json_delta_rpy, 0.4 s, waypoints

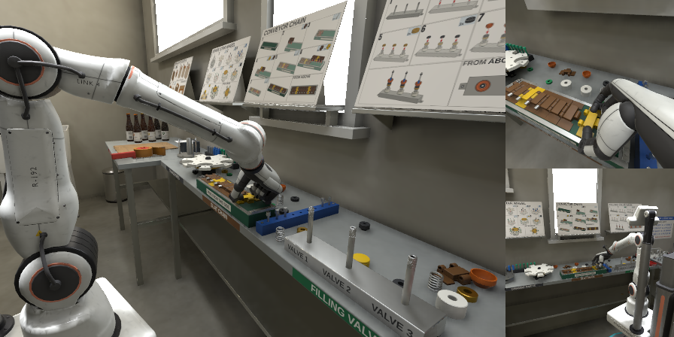R 566 -11 46, 3 52 -85, 98 -18 -7, 21, tips 24 37 154, 24 96 156, 9 64 89, -14 61 80, -31 59 72. Base. Camera -39 -573 364, 72 64 -25, 67 -75 1

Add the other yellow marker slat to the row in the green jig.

{"arm": {"position": {"x": 1.8, "y": 3.6, "z": -2.5}, "rotation": {"roll": -1.1, "pitch": -3.0, "yaw": 0.0}, "grip": 0.04, "thumb": {"thumb_x": 1.1, "thumb_y": 8.4, "thumb_z": -3.0}, "index": {"index_x": 1.1, "index_y": -8.5, "index_z": -2.8}, "middle": {"middle_x": 0.0, "middle_y": 0.1, "middle_z": 0.0}, "ring": {"ring_x": -0.2, "ring_y": 0.4, "ring_z": -0.3}, "little": {"little_x": 0.8, "little_y": -0.7, "little_z": 0.9}}, "base": {"forward": 0.2, "left": 0.4, "turn_left": 0.0}}
